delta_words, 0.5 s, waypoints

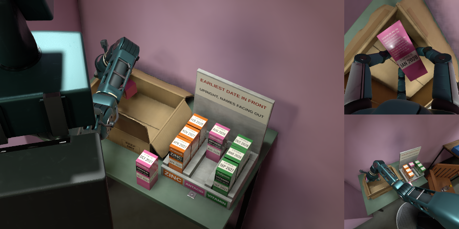R -156 1124 1104, 10 96 28, 97 -3 -25, 55, tips 0 -32 151, 38 22 153, -27 16 151. Camera 2002, 2 76 65, 100 -3 0

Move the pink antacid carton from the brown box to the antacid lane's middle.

R right 15 up 14 near 45 tipnear 1 cw 36 tipleft 2 close 14t500505499i482490496m508495497
